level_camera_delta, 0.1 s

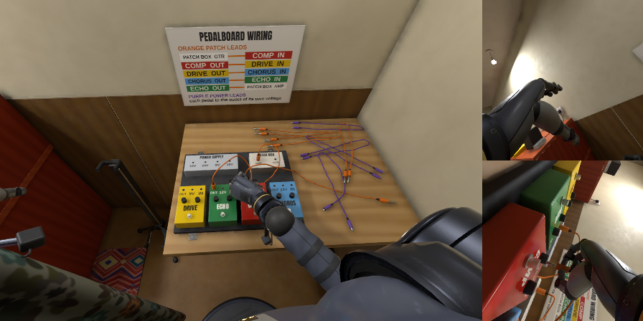R 12 579 402, 11 38 92, -99 -4 14, 2, tips 19 34 106, 19 57 108, 6 45 63, -10 44 55, -22 42 50. L -448 312 243, -34 50 80, 20 87 -46, 96, tips 15 12 123, 21 -106 124, 4 -106 125, -13 -107 122, -28 -104 102. Base. Head -23 51. Camera 680, 0 77 63, 100 0 0

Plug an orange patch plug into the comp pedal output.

R500502500500500500498t501510495i501490495m500500500r500500500l500500500 L500500500 B500500500
